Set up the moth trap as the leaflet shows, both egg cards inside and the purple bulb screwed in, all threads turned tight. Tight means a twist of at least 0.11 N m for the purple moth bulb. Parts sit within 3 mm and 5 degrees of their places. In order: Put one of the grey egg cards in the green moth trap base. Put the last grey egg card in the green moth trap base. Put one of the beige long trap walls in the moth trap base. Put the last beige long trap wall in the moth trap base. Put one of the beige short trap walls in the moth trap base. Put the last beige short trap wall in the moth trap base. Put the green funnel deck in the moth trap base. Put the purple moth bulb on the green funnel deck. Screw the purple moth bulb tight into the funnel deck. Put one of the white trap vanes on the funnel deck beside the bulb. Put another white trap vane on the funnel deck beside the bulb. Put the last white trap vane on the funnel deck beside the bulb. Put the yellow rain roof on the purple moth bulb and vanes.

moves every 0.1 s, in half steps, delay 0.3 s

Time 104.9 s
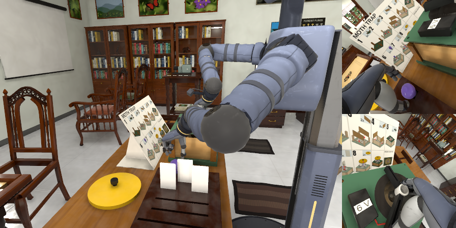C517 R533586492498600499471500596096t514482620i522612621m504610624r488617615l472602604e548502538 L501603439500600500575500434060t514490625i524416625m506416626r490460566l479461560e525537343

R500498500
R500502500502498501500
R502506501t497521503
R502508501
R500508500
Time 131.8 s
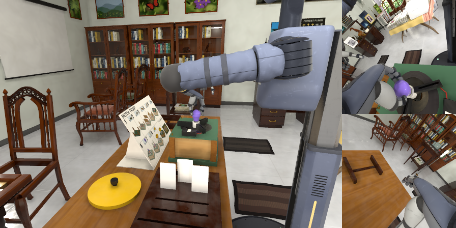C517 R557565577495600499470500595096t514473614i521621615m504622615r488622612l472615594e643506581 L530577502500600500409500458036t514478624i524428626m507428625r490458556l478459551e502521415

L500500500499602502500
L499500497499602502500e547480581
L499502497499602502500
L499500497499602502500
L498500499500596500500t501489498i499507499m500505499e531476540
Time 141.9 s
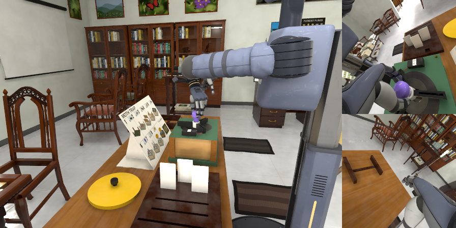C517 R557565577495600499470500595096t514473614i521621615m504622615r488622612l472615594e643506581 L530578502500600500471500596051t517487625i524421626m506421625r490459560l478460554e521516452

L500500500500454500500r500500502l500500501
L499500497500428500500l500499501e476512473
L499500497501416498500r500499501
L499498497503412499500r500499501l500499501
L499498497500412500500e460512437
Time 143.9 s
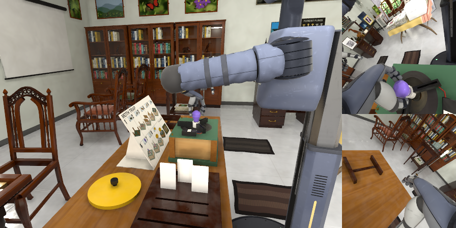C517 R557565577495600499470500595096t514473614i521621615m504622615r488622612l472615594e643506581 L530578502500600500413500451047t515484625i523422626m506423625r490460566l479461559e502522415

L500500500502500501500t500499500i500499500m500501500
L498500499t501493498i500501499m500502499r500500499
Lt501488497i499504499m500505498r500500497l500500497
Lt501486497i499507499m500507498l501500497
Lr500500497
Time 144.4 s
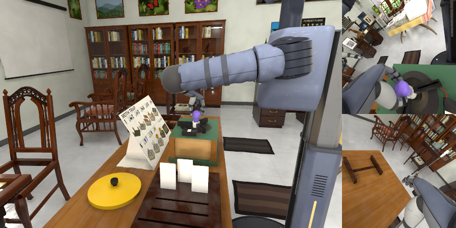C517 R557565577495600499470500595096t514473614i521621615m504622615r488622612l472615594e643506581 L530578502500600500413500451038t515481625i524428626m506427626r490460566l479461559e502522416

L500500500500516500500t501486498i499508499m499508498r500500497l501499498
L500500500500540500500l500500498e510498540
L500500500499556502500r500500497l500500498
L500500500499564502500t497487497r500500497l500500498
L500500500500566500500
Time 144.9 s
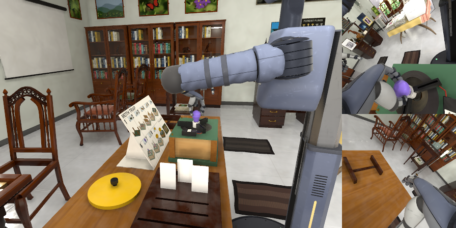C517 R557565577495600499470500595096t514473614i521621615m504622615r488622612l472615594e643506581 L530578502500600501410500456036t516478624i523427625m506427625r490460562l479460556e502522416

L500500500500566500500t491487496m501507498r499499498l500499498
L501500503500558500500t489488497i500507498r499499498e525490557
L501500507500544500500t487489497i500505499
L501500507499526502500
Lt487489497i500503499m501508498r500499499l500499499
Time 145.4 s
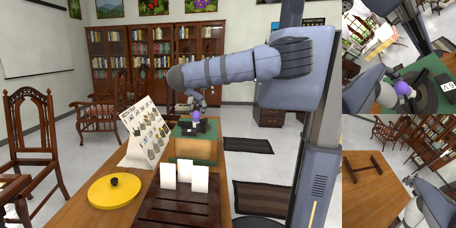C517 R557565576495600499470500595096t514473614i521621615m504622615r488622612l472615594e643506581 L530578502500600501401500511033t523476624i523430625m505428625r490460558l479460553e508522431

L502500505502504501500
hold
Lr500498499
L502500508500500500500
hold
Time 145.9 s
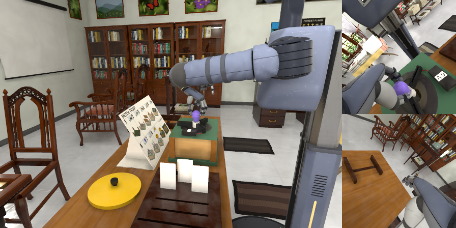C517 R557565577496600499470500595096t514473614i521621615m504622615r488622612l472615594e643506581 L530578502500600500405500532033t522476624i524430625m506428625r490458556l478458551e510521437

hold
L504502509t494491498m501507498
L505502512502500501500t495496499i500501500m500503499
Lt499500500i500499500m499500500
Lt499502500i500498500m499498500
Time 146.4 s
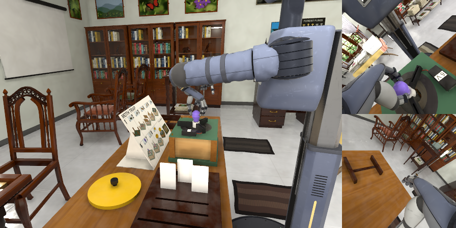C517 R557565576495600499470500595096t514473614i521621615m504622615r488622612l472615594e643506581 L530578502500600500405500532033t521476624i524430625m506428625r490457556l478458551e510521437

Lt499503500i500497500m500497500
Lt498503500i500497500m500496500
Lt496506500i499494500m500495500r500501502l500501501
Lt493506500r500502506l501502505
Lt494504500r500501504l500501504
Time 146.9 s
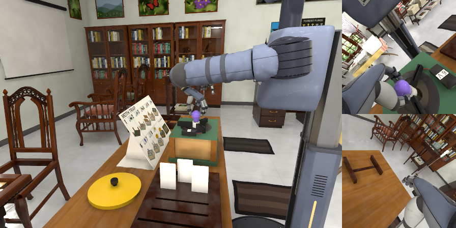C517 R557565577496600499470500595096t514473614i521621615m504622615r488622612l472615594e643506581 L530578503500600500405500533040t523480624i525426625m506425625r490457556l478458551e511521438

Lr500503504l500501503
Lr500502504l500500502
hold
Ll501500502
Lr500500502
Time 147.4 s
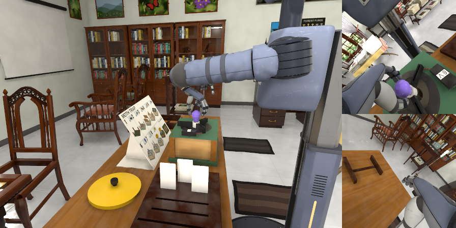C517 R557565577495600499470500595096t514473614i521621615m504622615r488622612l472615594e643506581 L530578503500600501405500532051t516486624i524421625m506421625r490460562l478460555e511521438

L500498500l500500502
L500486500r500499501
L501470498t499496500i500503500m500503500r500499501l500501502
L495458488500496500500t499488500i500511500m500512500
L489456474499490502500t500488500i500511500m500512500e478474470
L477478446500480500500t500489500i500511500m500511500e464486432
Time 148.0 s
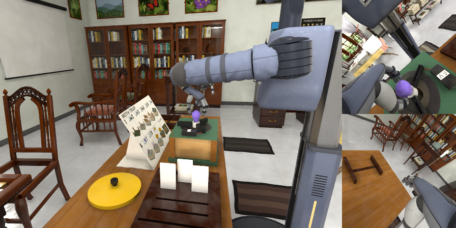C517 R557565577495600499470500595096t514473614i521621615m504622615r488622612l472615594e643506581 L530576503500600501405500532051t516486624i524421625m506421625r490460566l478460559e511520438

L467504420500470500500t500497500i500504500e457502396
L459516404501464498500t500497500i500504500e459508379
L460518403501464498500t500499499i500500501
L461518405498464499500t501494499i500503500m500503499r500500499l501499499
L463518406498464499500t500499500i500501500m500501500r499500500l501500500
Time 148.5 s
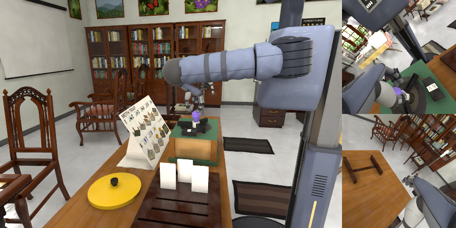C517 R557565577495600498470500595096t514473614i521621615m504622615r488622612l472615594e643506581 L525571490499600501401499515023t515473624i524434625m506435625r490460566l478461560e503517423

L462516408500464500500t500495499i500503499m500503499r500500499l500500499e502504380
L461518405500466500500t500501501i500499500m500499500r500500501l500500501e510498387
L461518405498466499500t500501501i500499500l500500501e519496387
L462518408499464497500l501500500
L464516416500464500500
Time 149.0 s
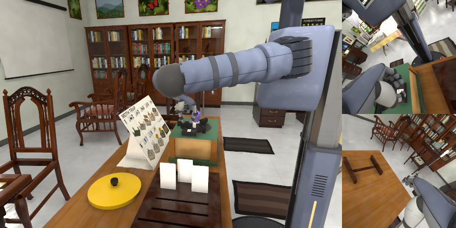C517 R557565577495600498470500595096t514473614i521621615m504622615r488622612l472615594e643506581 L514575464499600500402499480016t515468623i524437625m506438625r490460566l479461559e500519389

L469518424500464500500r500500499
L472518434500466500500
L475518445498466499500
L480516457498464499500e528490449
L484518464500464500500
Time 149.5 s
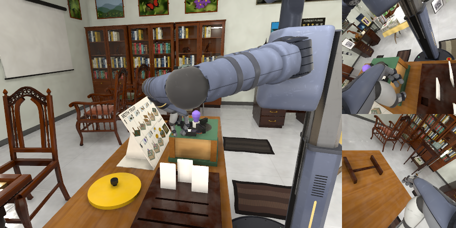C517 R557565577495600498470500595096t514473614i521621615m504622615r488622612l472615594e643506581 L505580440500600500414500449019t515470625i524436625m506436625r490460566l479461560e507519361

L484516466500464500500
L486516467500464500500
L486518467500466500500
L484518466500466500500
L484518466500464500500
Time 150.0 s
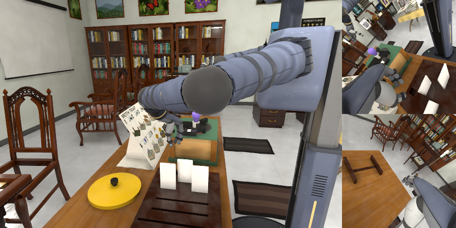C517 R557565577495600499470500595096t514473614i521621615m504622615r488622612l472615594e643506581 L500585429500600500436500423019t515470625i524436625m506436625r490460566l479461559e516518347

L486518467499464502500
L486516467499466502500
L487514470500468500500
L489512478500476500500
L493508487500486500500
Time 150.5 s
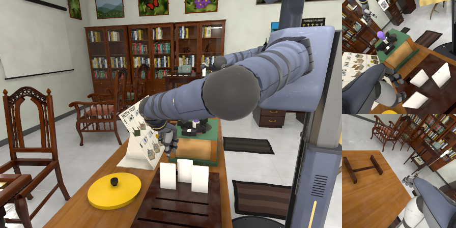C517 R557565577495600499470500595096t514473614i521621615m504622615r488622612l472615594e643506581 L496590420500600499465499406019t515470625i524436625m506436625r490460566l479461559e524518337

L497504494500494500500
hold
hold
L500510500
L500522500502498501500
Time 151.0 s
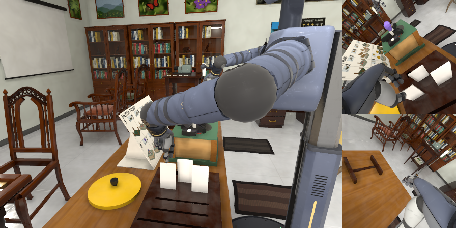C517 R557565577495600499470500595096t514473614i521621615m504622615r488622612l472615594e643506581 L494592416500600500481500402019t515470625i524436625m506436625r490460566l479461559e529517333

L502536501
L502542501t500495500i500504500m500504500
L500534500t500494500
L500522500t500494500i500505500m500504500
L500510500t500494500i500505500m500504500
